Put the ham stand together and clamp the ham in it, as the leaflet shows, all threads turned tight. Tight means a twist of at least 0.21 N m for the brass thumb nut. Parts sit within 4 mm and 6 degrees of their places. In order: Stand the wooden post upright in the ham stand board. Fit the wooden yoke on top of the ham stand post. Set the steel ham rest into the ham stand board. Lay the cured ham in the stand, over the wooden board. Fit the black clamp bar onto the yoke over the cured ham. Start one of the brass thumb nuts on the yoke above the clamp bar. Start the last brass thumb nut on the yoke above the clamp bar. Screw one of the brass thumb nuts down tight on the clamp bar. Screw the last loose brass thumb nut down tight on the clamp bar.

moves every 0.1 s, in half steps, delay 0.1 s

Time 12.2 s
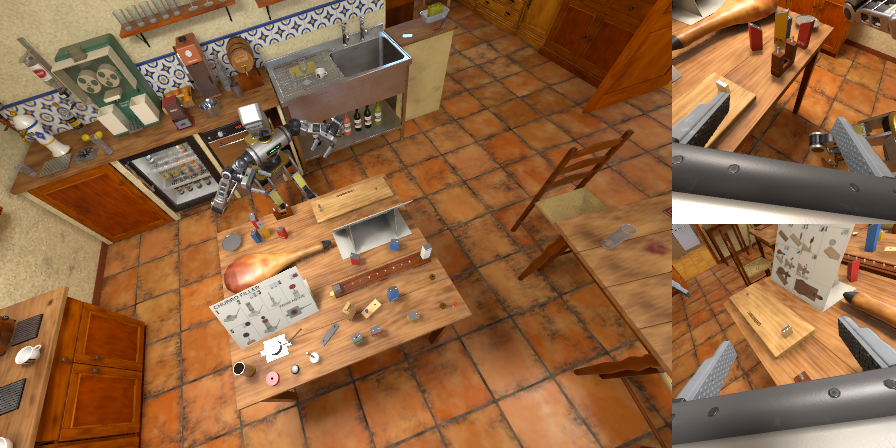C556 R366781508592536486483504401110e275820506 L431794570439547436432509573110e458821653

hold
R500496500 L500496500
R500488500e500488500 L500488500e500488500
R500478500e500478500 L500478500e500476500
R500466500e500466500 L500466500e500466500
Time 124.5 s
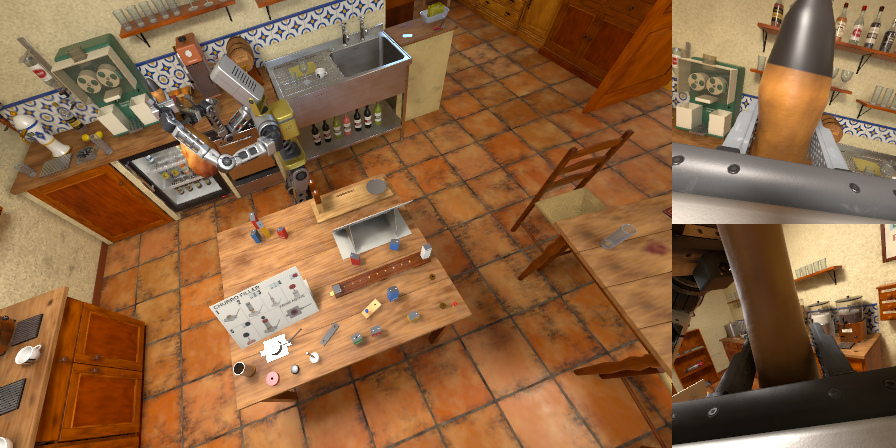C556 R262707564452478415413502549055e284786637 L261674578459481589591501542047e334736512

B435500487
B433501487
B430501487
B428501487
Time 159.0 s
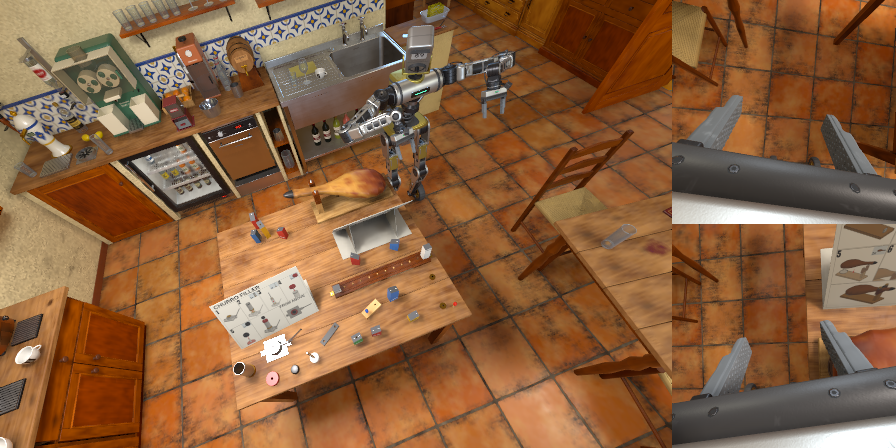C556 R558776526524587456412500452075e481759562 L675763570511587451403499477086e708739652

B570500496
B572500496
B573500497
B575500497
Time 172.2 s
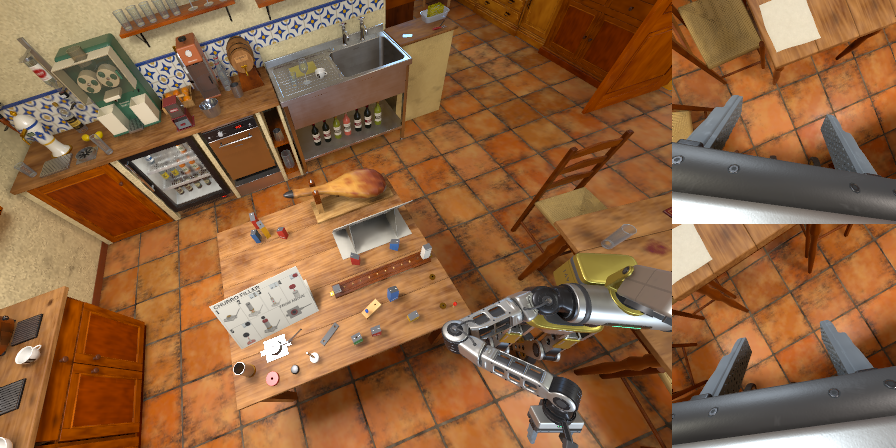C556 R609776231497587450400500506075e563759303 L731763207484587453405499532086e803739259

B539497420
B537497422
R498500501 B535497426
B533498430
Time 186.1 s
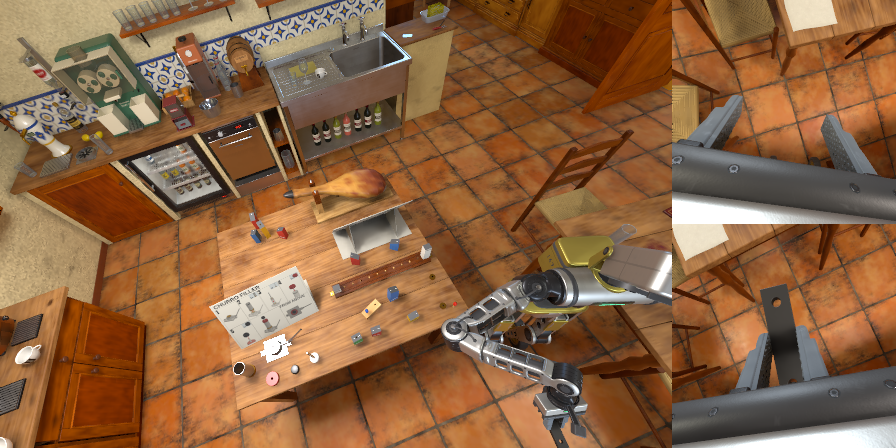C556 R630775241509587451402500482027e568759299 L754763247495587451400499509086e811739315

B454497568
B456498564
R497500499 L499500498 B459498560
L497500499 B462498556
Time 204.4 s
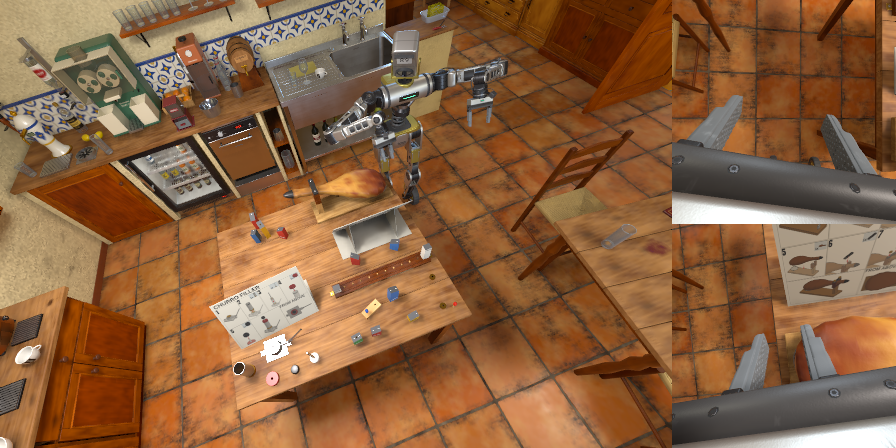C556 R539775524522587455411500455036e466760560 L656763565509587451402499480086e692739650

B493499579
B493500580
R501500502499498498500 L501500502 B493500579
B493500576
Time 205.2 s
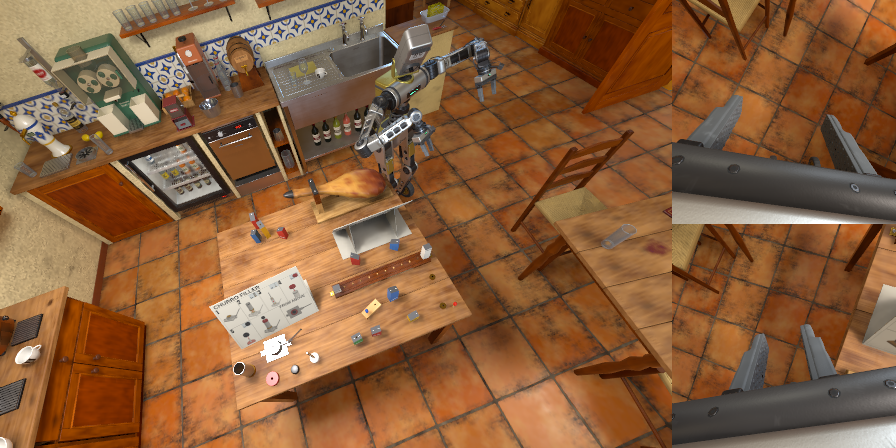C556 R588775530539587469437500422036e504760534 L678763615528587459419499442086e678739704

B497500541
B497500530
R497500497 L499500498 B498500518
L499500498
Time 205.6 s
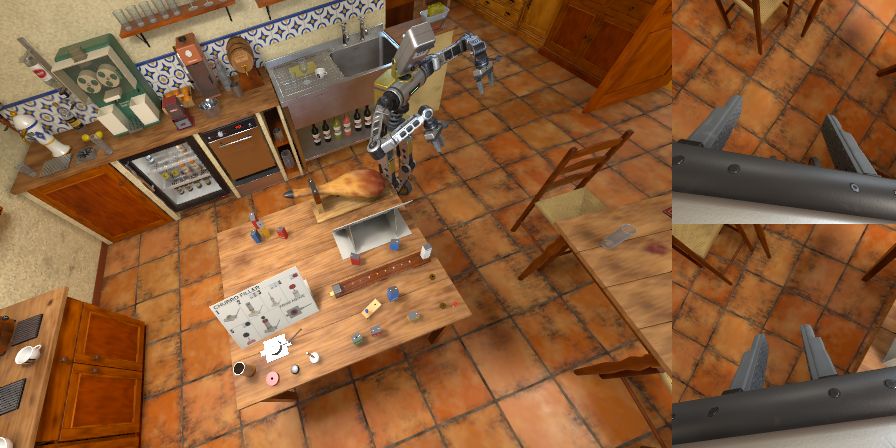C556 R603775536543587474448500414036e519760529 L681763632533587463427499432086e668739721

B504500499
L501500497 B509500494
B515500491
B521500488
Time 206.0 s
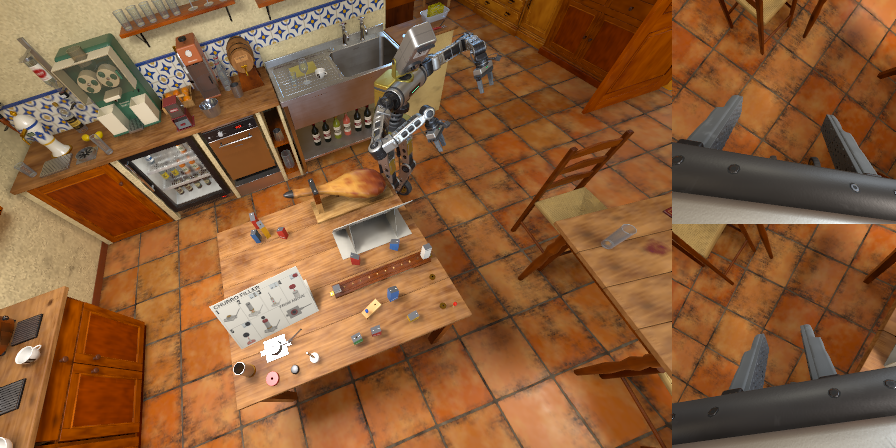C556 R604775534543586474448500415036e520760527 L683763630533587463427499432086e672739717

B528499485
B534499482
B539499478
L501500497 B543499475
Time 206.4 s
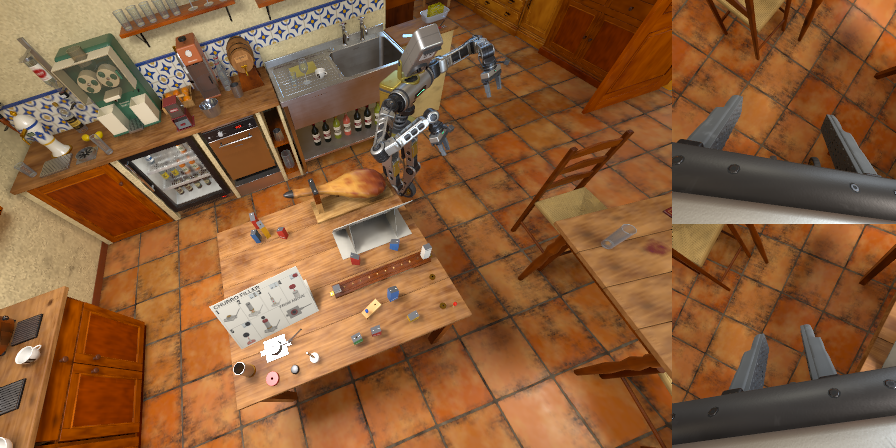C556 R608775524542586472444500417036e523760521 L691763616531587462423499436086e686739702

L499500498 B548499472
R499500498 B553499470
R499502498 B557499467
B561498465
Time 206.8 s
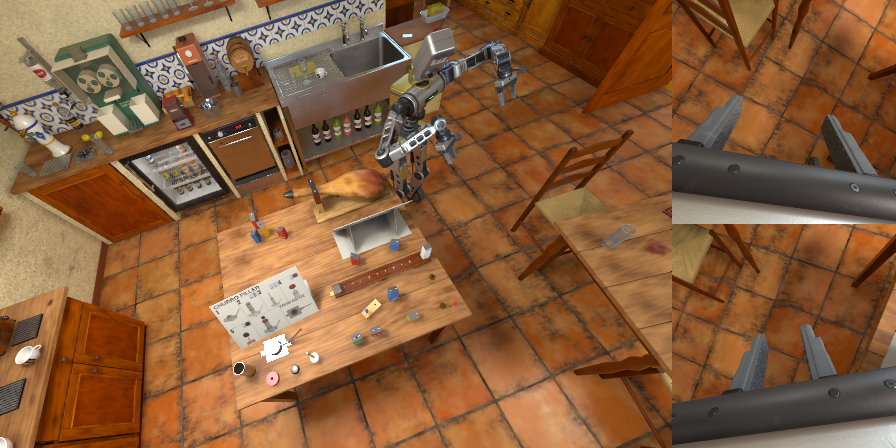C556 R612775506539586468437500422036e528760510 L703763591528587459418499442086e706739676

B564497463
B567497461
B570498460
B572498459
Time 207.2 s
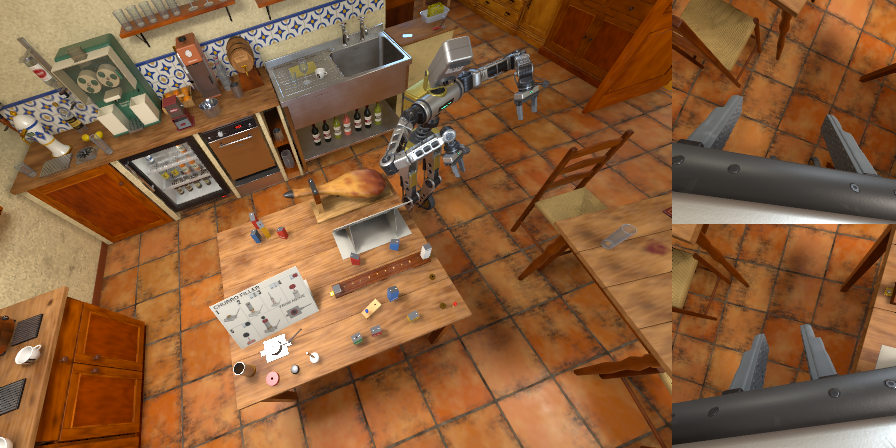C556 R616775486536586465430500429036e532760499 L714763561524587456413499451086e723739649

B574497458
L499500498 B575497457
B575497457
B575497457
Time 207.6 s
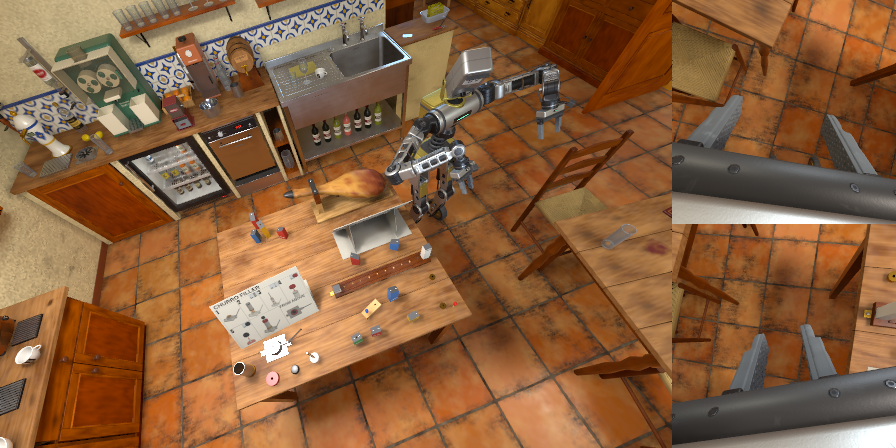C556 R618775458531586461421500438036e536760482 L725763521518587454408499462086e745739607

B574497457
B574497457
B572497458
B571497460
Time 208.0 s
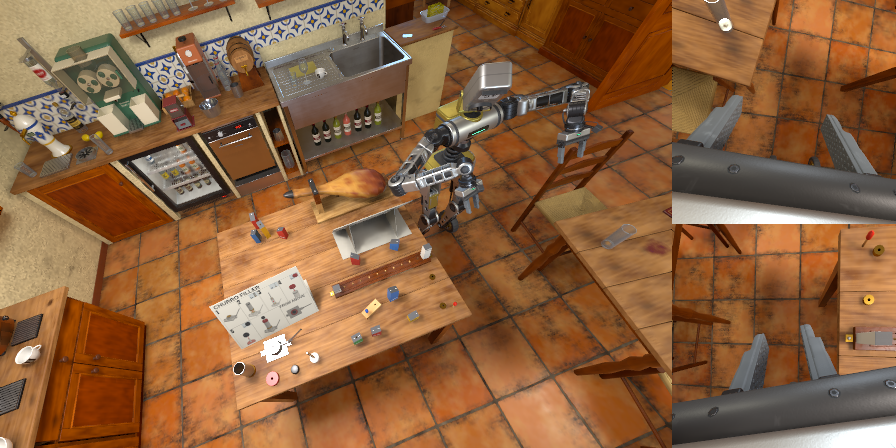C556 R615775427525587457413500450036e538760461 L731763473511587452403499476086e764739551

B568498461
B565498463
B561498464
B558498467
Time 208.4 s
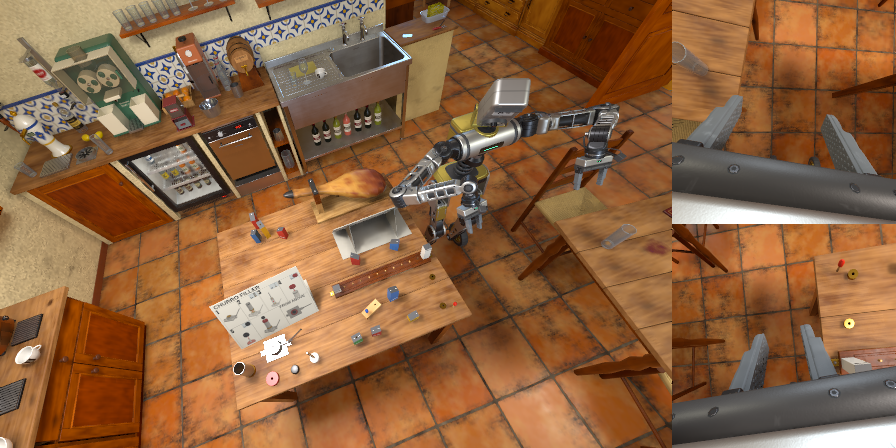C556 R611775403520587454408500460036e537760445 L730763435506587451401499487086e772739510

B554498469
B550499472
B545499474
B539499477
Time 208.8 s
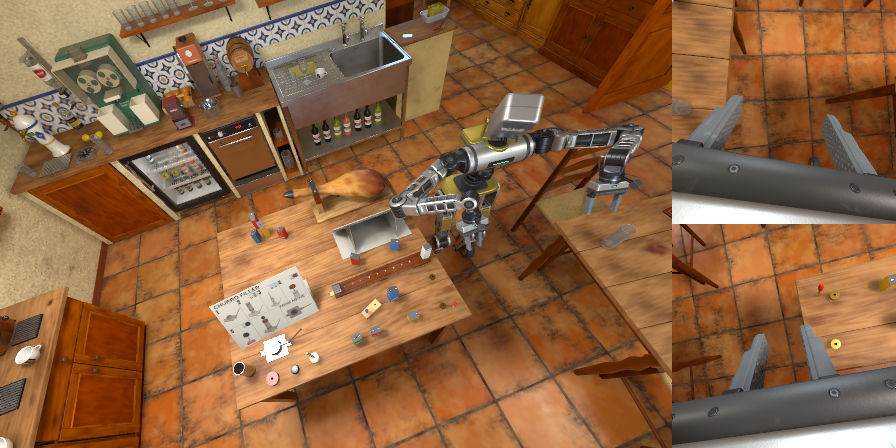C556 R605775386516587453405500468036e536760436 L727763409502587451400499495086e774739484

B534499480
B529500484
R503498501 L501500504 B523500487
B516500490
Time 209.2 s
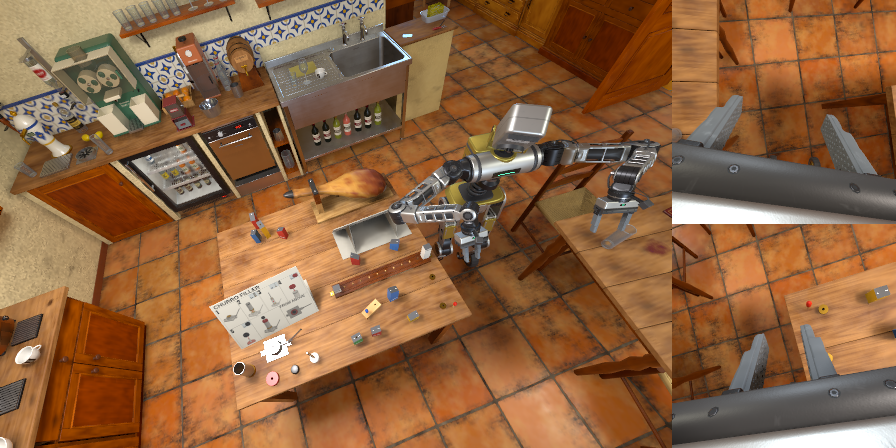C556 R600775373513587452403500474036e534760426 L723763388499587451400499501086e775739458

B510500494
B505500497
B503500495
B504500486
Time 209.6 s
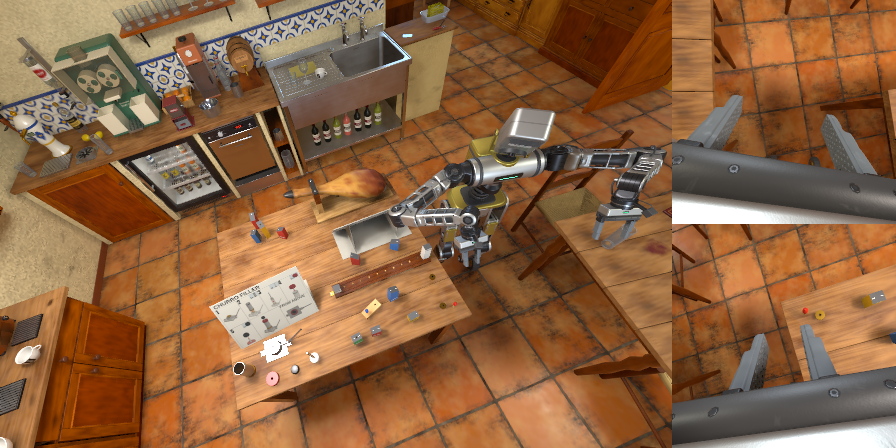C556 R599775370512587451403500476036e534760425 L722763383498587450400499503086e775739454

B507500474
R497502499 L499500496 B510500462
B513499452
R497500499 L497500499 B515499443
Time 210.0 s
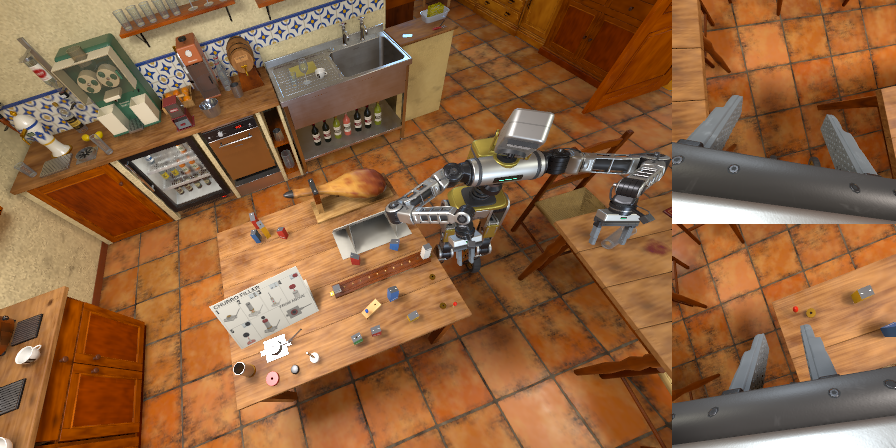C556 R589775372508587450401500484036e528760434 L713763374493587451401499512086e772739437

R498500501 B517499436
R498500501500502500500 L497500499 B519499429
B520499424
B521499421
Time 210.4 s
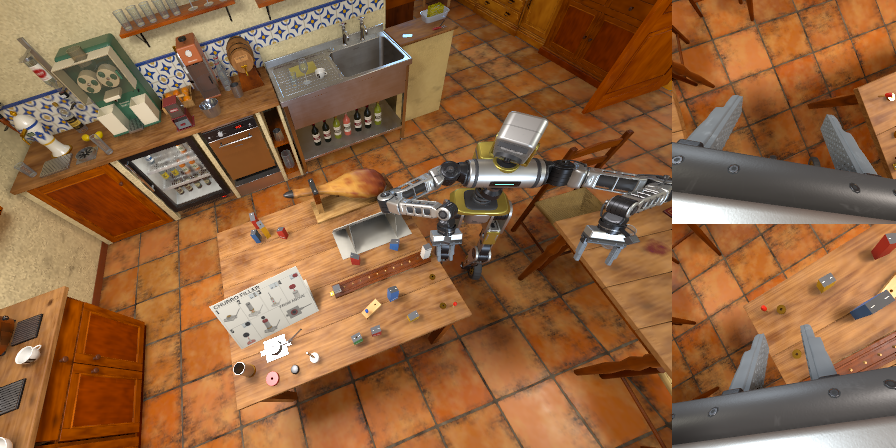C556 R568775378498586450400500505036e521760452 L690763356484587453405499531086e759739405

B521498420
B521498420
B521498422
B520499425
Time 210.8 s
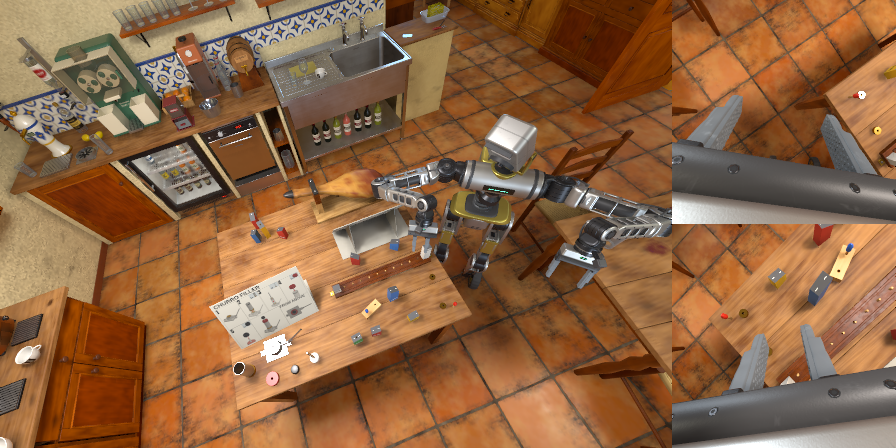C556 R548775389487586451403500525036e517760468 L662763342475587457413499550086e743739380

B518499431
B516499438
B514499446
B512500455
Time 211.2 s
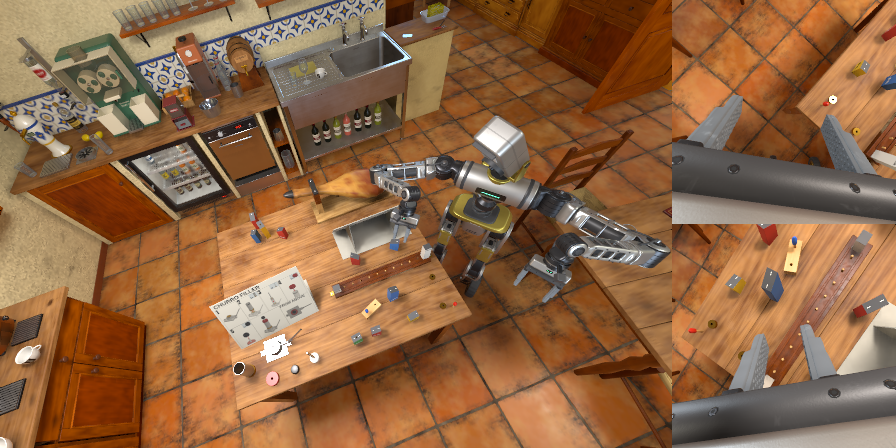C556 R529775406477586455411500547036e517760492 L630763334466587464427499568086e714739350

B509500465
R502500499 B506500476
L503500501 B503500488
R501500497500498500500 L504500500
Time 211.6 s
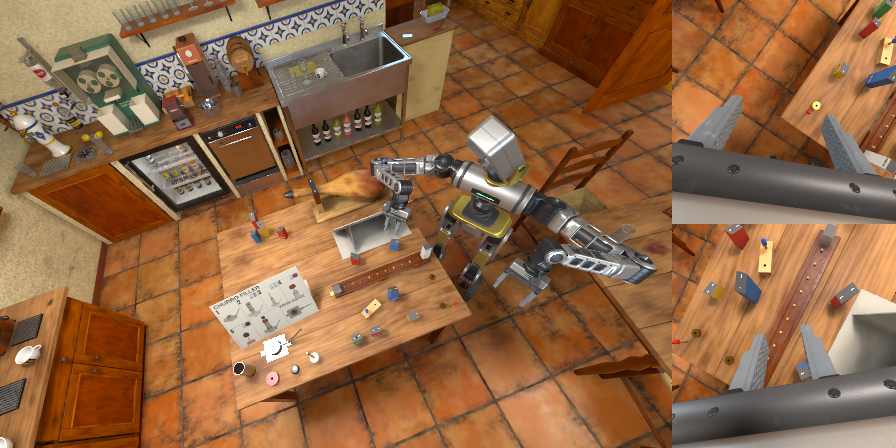C556 R522775414473586458416500554036e518760499 L616763333463587467433499574086e705739343

hold
hold
hold
L496502501502498499500
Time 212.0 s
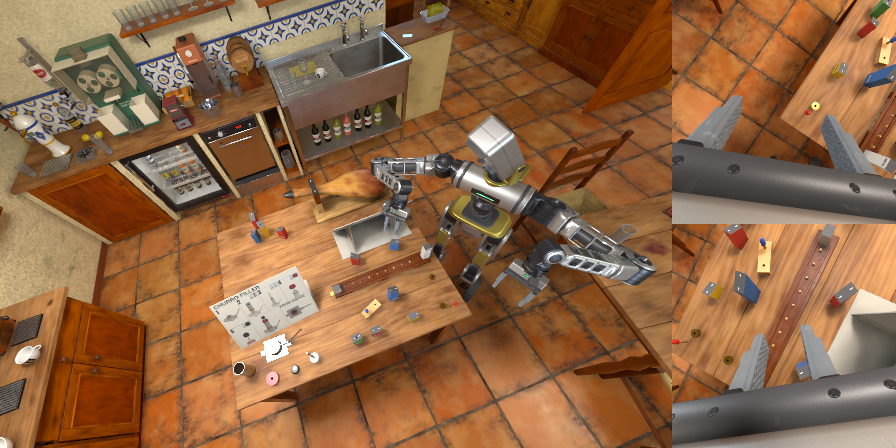C556 R522775414473586458416500554036e518760499 L616763333462587468434499575086e705739343

L488516507507490502500
L473534514516482503465
L458556524525468504500
L448572532531452503500
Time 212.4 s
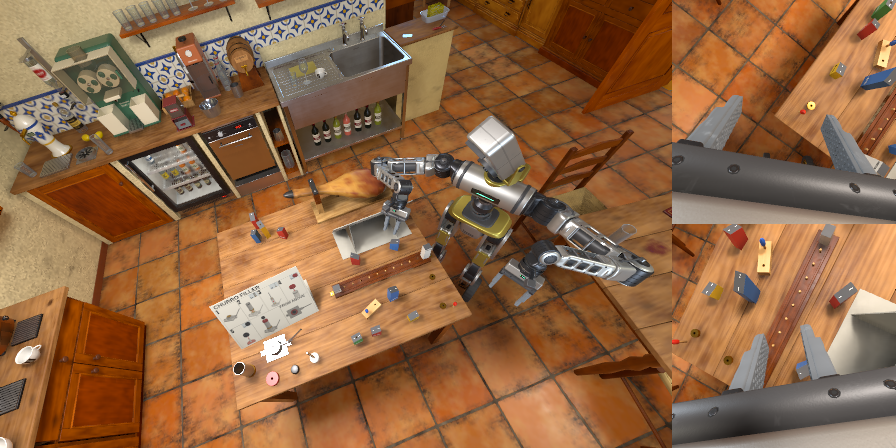C556 R522775414473586458416500554036e518760499 L612768335464589471427493568059e699740341

L446582537533444503500
L447586537531440503500
L453588535530436501500
L456590531527434498500e427520489
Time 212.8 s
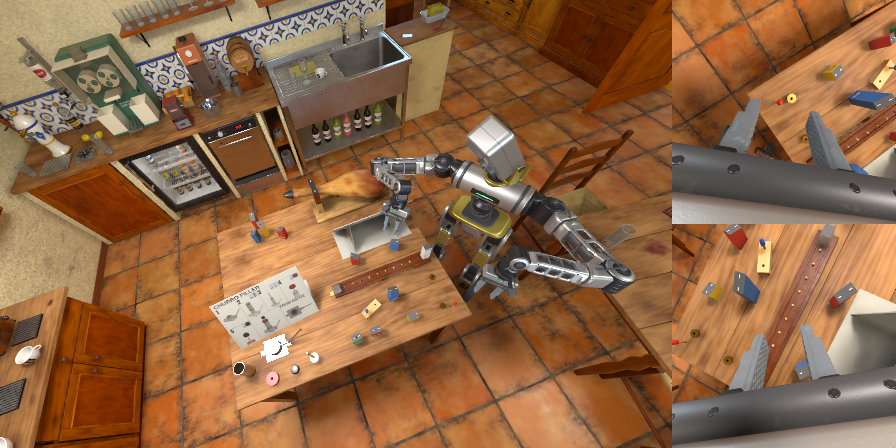C556 R522775414473586458416500554036e518760499 L601786343473594480407479529051e684743337

L457592529525434497500e429524492
L459594526525434497500
L463596522522434496500
L464596518519434495500
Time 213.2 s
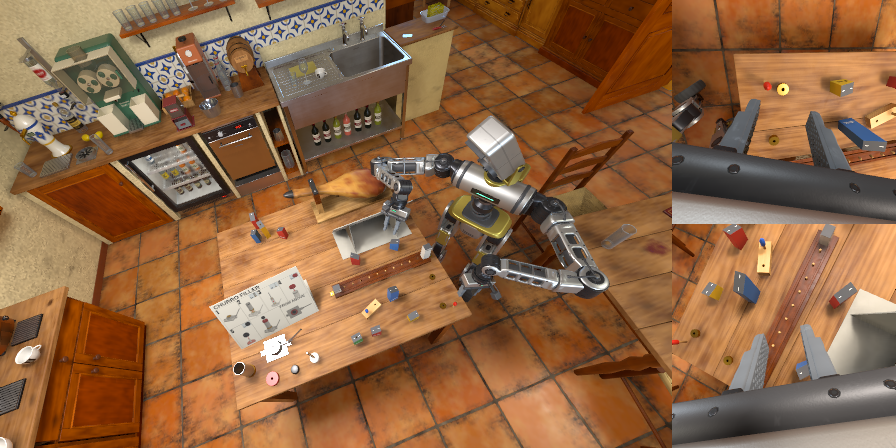C556 R522775414473586458416500554036e518760499 L592806349484598487404482478051e669750336

L466598513519436493500
L467598508516438492500
L468598506514440493500
L471592502512442491500e448546520
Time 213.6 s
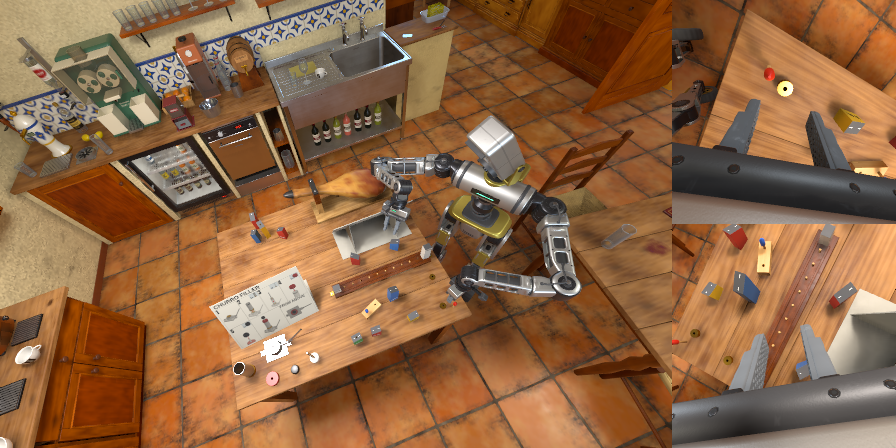C556 R522775414473586458416500554036e518760499 L586824351493600494421491439051e659759337

L478576499510454492500
L483552500507468495500
L492526501
L498508501500496500500
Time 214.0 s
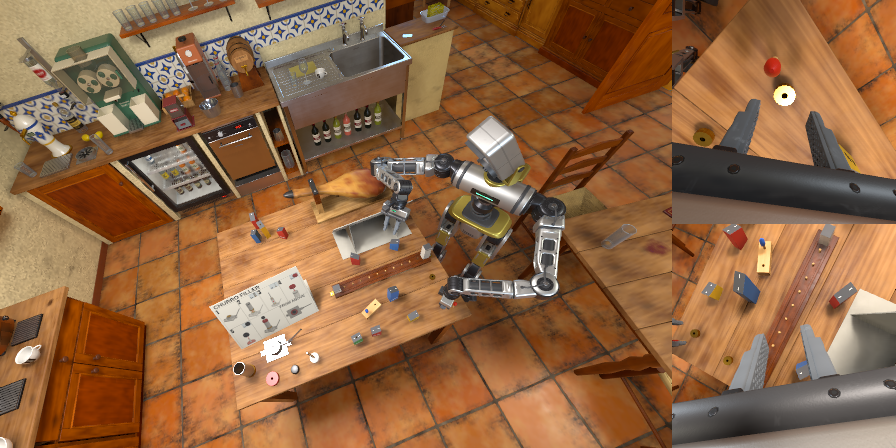C556 R522775414473586458416500554036e518760499 L581841352500600501447501415051e650768342

hold
hold
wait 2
L499500498
hold
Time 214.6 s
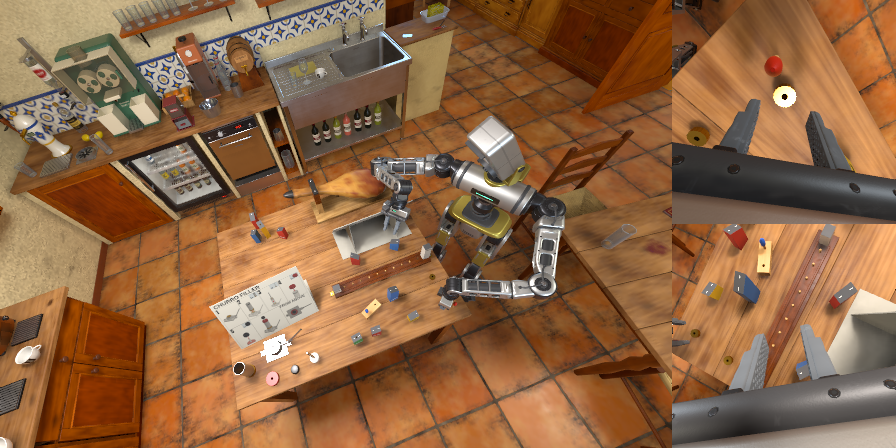C556 R522775414473586458416500554036e518760499 L581841352500600500448500415051e650768342

L497500499
hold
L500500500
L502504499
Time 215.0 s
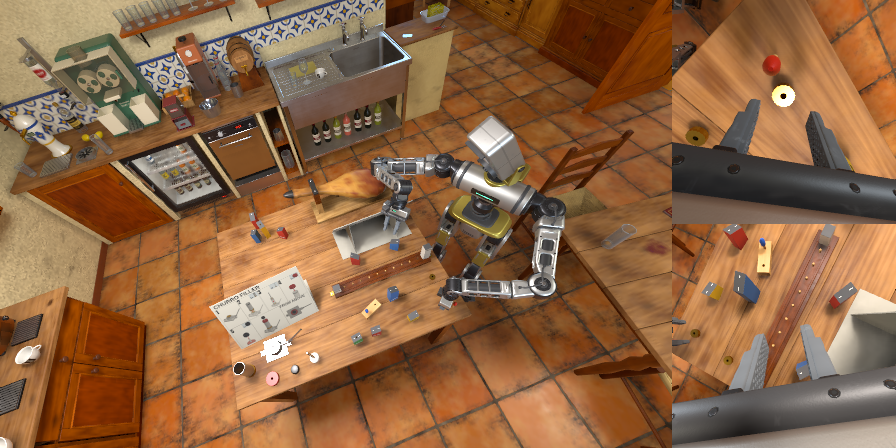C556 R522775414473586458416500554036e518760499 L580841351500600500448500415051e649768342

L502518499
L504536500
L504548500498500501500
L502552499
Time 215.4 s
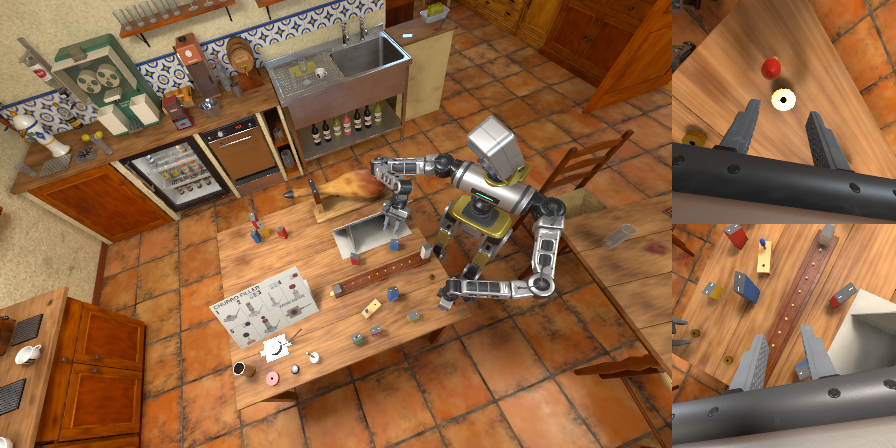C556 R522775414473586458416500554036e518760499 L581847351500600500448501415051e649771343

L500544500
L500532500
L500516500
L500506500
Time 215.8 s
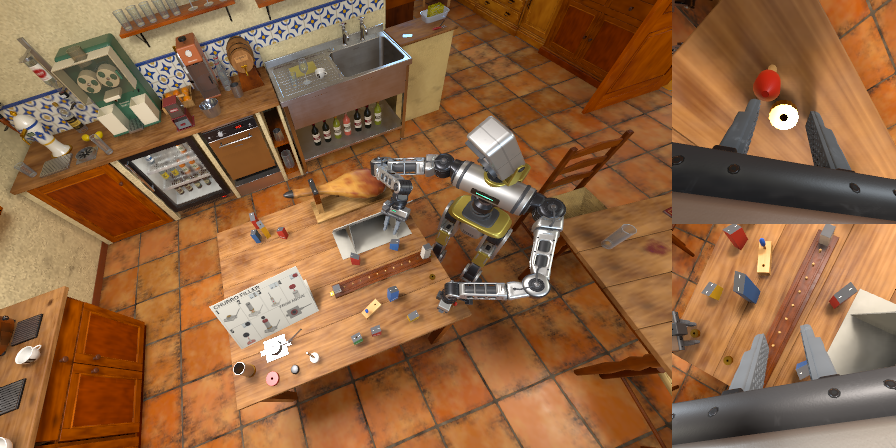C556 R522775414473586458416500554036e518760499 L581855351500600500448500415051e648775344

hold
L500500500500500500460
L500500500500500500460
L500500500500500500464
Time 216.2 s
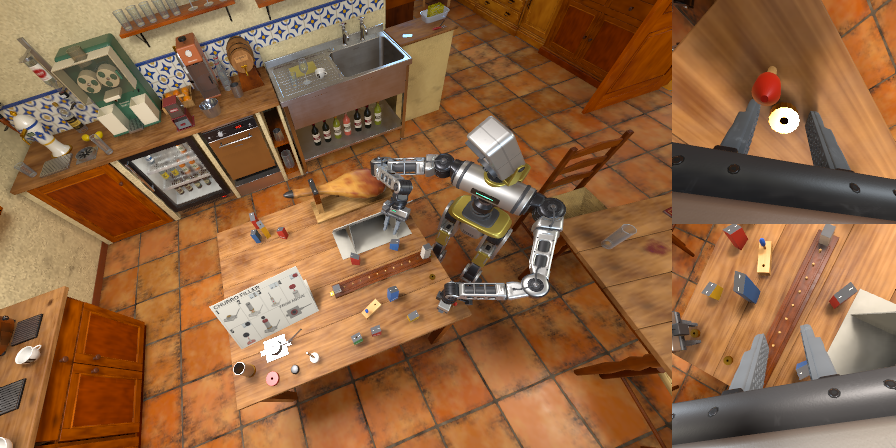C556 R522775414473586458416500554036e518760499 L581855351500600500448500415028e648775344

hold
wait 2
R509518490505492507500 L498476501
R521540475511482513500 L497450499501502502500
R532562460518470521500 L496424495500510504500
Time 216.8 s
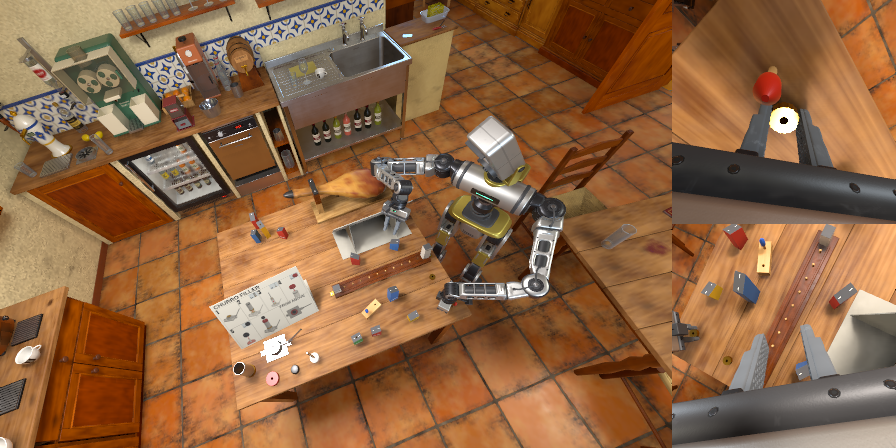C556 R523778413472587459414496551036e517762495 L581852352499600500447499415027e649773343

R542574452525458527514 L498408494498518505500
R549578448529448532500 L497394493495526508500
R553574446533442532500 L499392492493532511500e527440481
R557566447535436532500 L503390490490536512500
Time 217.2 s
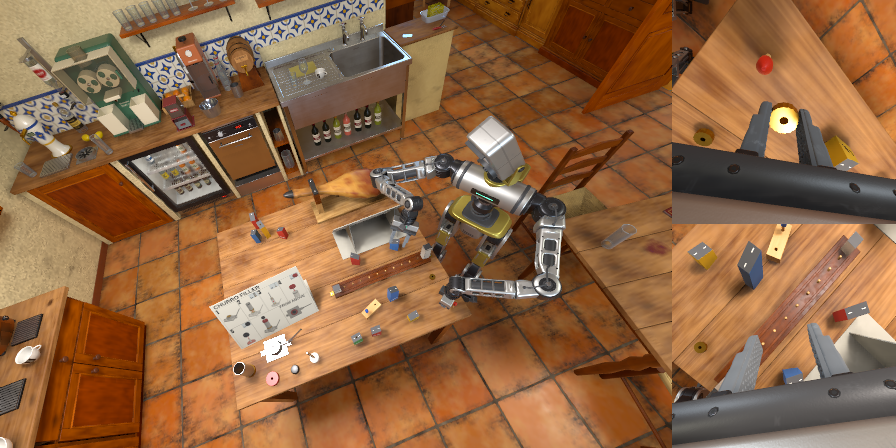C556 R532793402467588466406471517050e518768479 L580832350494600497435494424027e654762339

R557558451538434528500 L505390492487538511500
R557552458539432524500 L510392492485542510500
R556546462539432520500 L514392491483546511500
R554540467538430516500 L522394490478552510500
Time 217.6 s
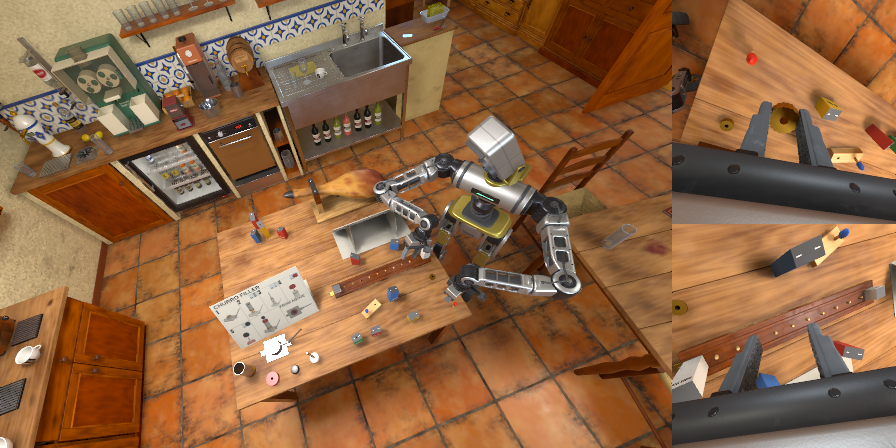C556 R544806392464590474419456462050e521769461 L582809348483598491417481448027e662751336

R553538472539430513500 L531398491475558507500
R552536479537430508500 L539408490470562505500
R549536484536430504500 L546416487467564502500
R546538487532428501500 L555424482465566498500
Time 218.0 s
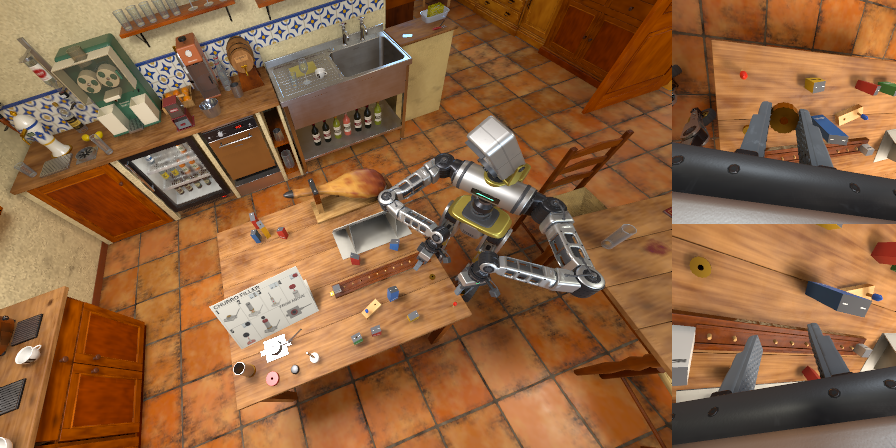C556 R555814386468593482454468417050e526768449 L589788346472594481405470492027e675742336

R546540491531428497500 L562428477464566494500e581474510
R544542497530430493500 L569430472464564490500e583476516
R540546500526430490500 L572426469465562487500
R536550504523432487500 L568422466467556485500
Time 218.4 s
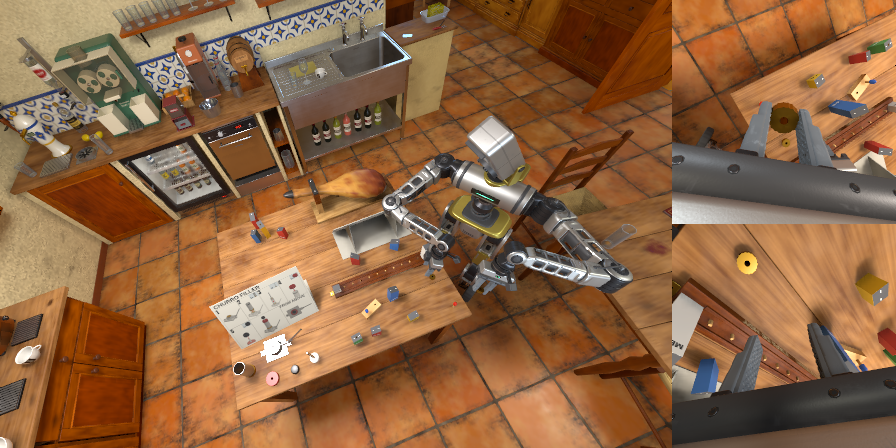C556 R564821385476596489496488401050e528768445 L601774342465590473411477538027e688739338

R533554509522432485500 L561424464471550485500
R532560512520432484500 L546438470478538487500
R528560513515436482500 L534456477486526490500
R522550513509450484500 L517476487492514495500
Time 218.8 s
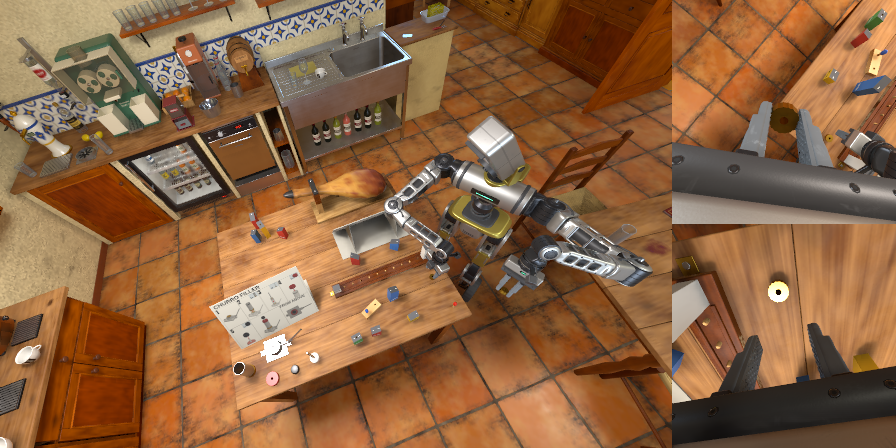C556 R571833386490599496545501411050e530772443 L614759335463587468429496571027e701737342

R514536510506464487500
R508520505504480492500 L498500501500500500500
L498500501
hold
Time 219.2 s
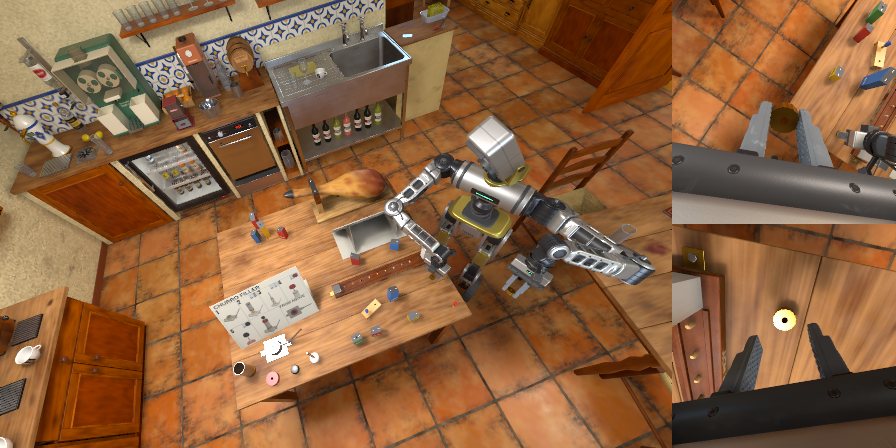C556 R575841388500600500568500427050e531775444 L616756333463587467434500575027e702737342

R498500501
R500502500
R501518502
R503536501501500502500
R503550501
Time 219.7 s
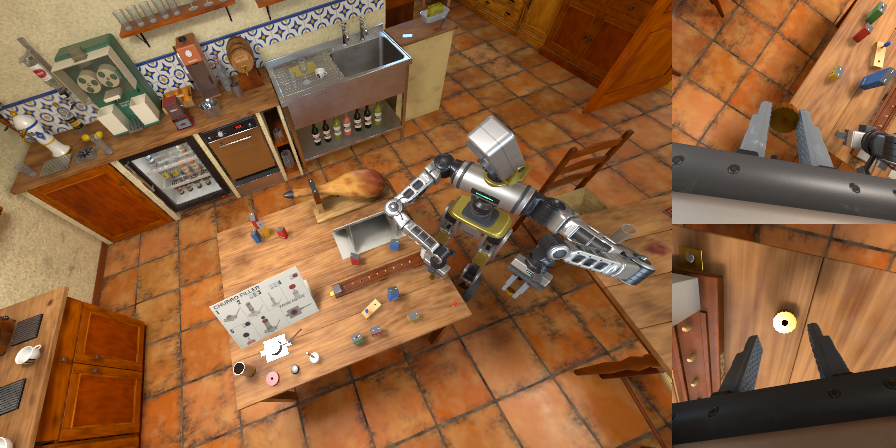C556 R575844389500600501568500427050e531776444 L616756333463587467434500575027e702737342

R502552499
R500544500
R500532500498500501500
R500516500
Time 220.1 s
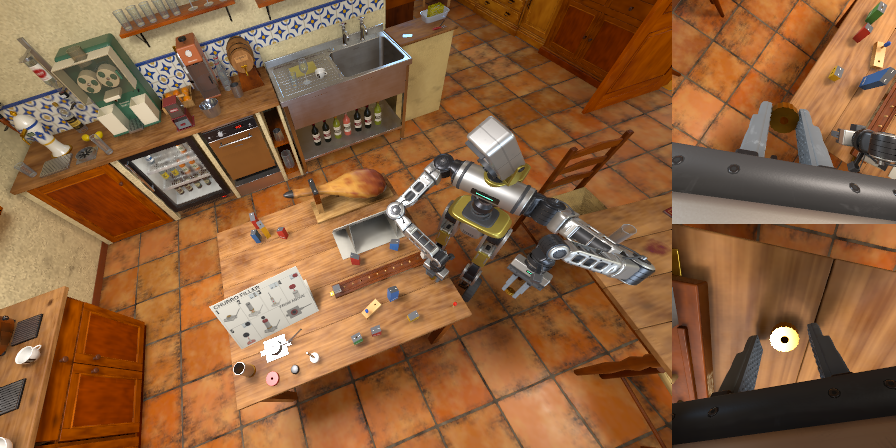C556 R575854389499600501568501427050e534781444 L616756333463587467434500575027e702737342

hold
R500500500
R500500500500500500460
R500500500500500500460
R500500500500500500460
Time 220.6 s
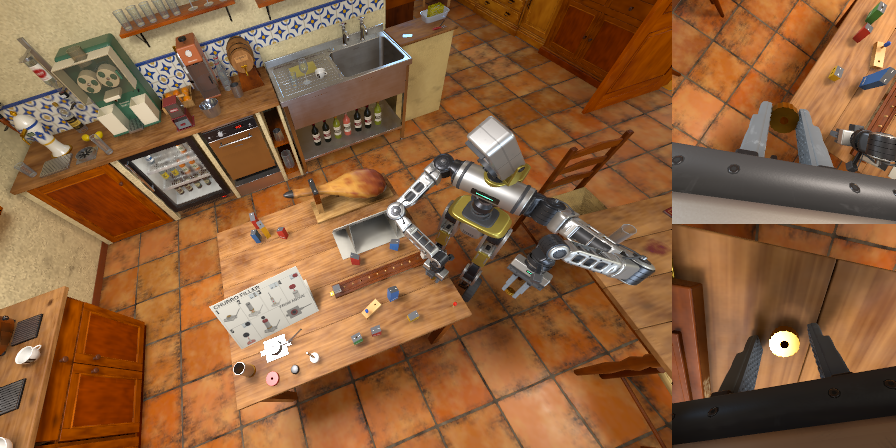C556 R575855389499600500568501427029e534782444 L616756333463587467434500575027e702737342

hold
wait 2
R498476501
R496450500500504500500
R487424494499522503500
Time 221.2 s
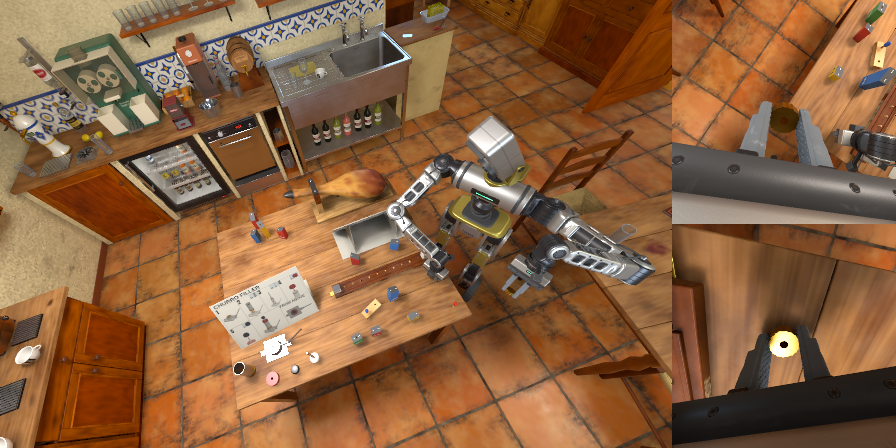C556 R575854389499600500568501427029e533781444 L616756333463587467434500575027e702737342

R478410493498544505500
R469400492494562507500
R464398494490572508500
R458400501486578509500
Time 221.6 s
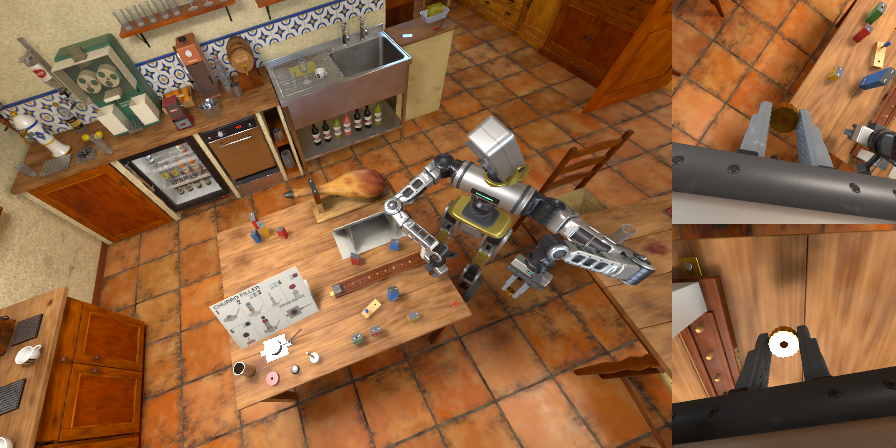C556 R570832387495600497539499408029e528771446 L616756333463587467434500575027e702737342

R456404508484578508500
R454408513483578506500
R453410517482578504500
R451412524479576501500
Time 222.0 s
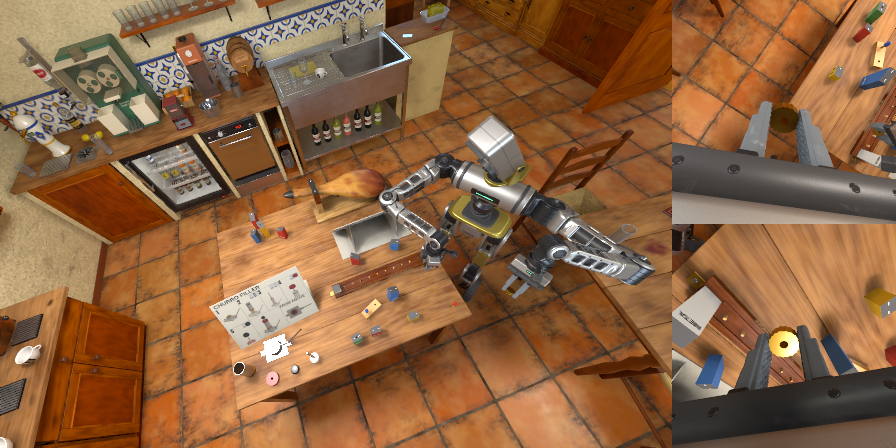C556 R560812389486599491482488402029e523763452 L616756333463587467434500575027e702737342

R452416531477576502500e476458545
R449418536474576499500e477450553
R447420537473574497500e479456559
R446424539472574493500e480462567
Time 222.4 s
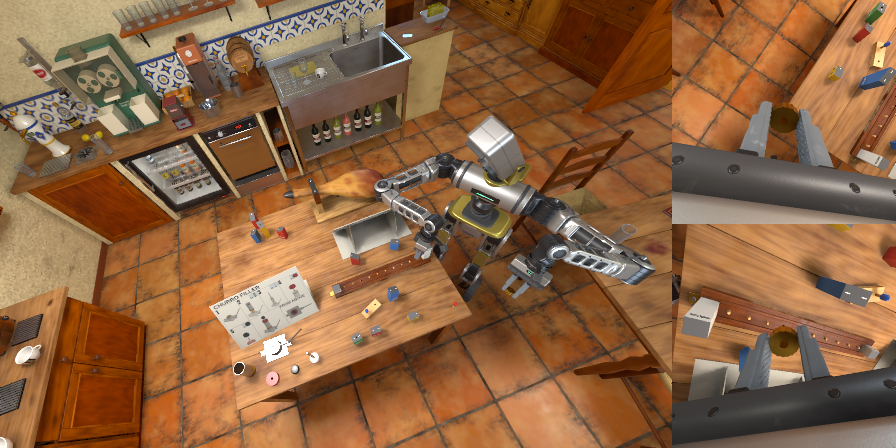C556 R550794396479596482434473430029e518754464 L616756333463587467434500575027e702736342

R447426541469574492500e485458574
R446426544468572488500e491462578
R445426542467570487500
R446428539466570483500
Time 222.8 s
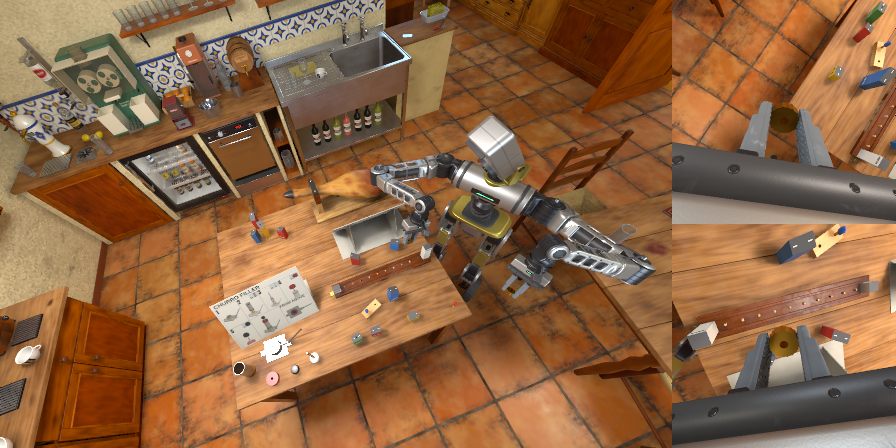C556 R538778405474593474407468481029e516747480 L616756333463587467434500575027e702737342

R447428535464568479500
R447428530464564477500
R450432525466560477500
R459446517473548478500
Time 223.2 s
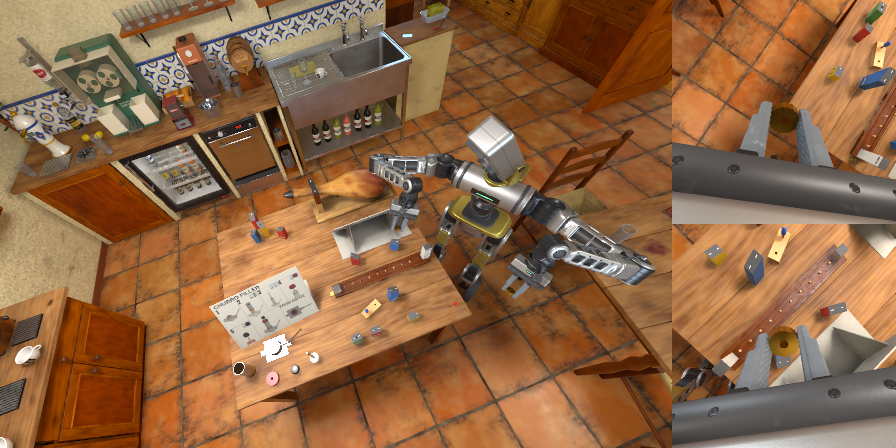C556 R527763412472589463407485534029e517745494 L616756333463587467434500575027e702737342

R471460509480534482500
R486478503490518491500
R496492501497506497500
hold
